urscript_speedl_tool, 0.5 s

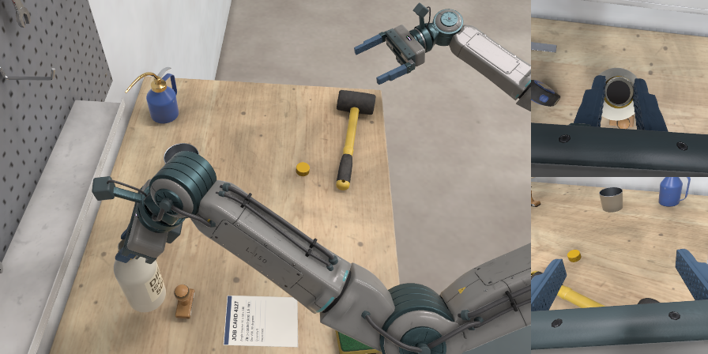R 266 799 978, -90 28 -33, -35 0 94, 110. L -218 696 399, -55 84 4, 6 0 100, 27. Camera 1878, 1 79 61, 100 -1 0

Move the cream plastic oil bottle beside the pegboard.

speedl(in_tool([0.000, 0.000, 0.000, 0.00, 0.00, 0.00]), a=5) # right
rq_move(1) # right
speedl(in_tool([-0.043, -0.073, 0.154, 0.09, 0.00, -0.14]), a=5) # left
rq_move(255) # left
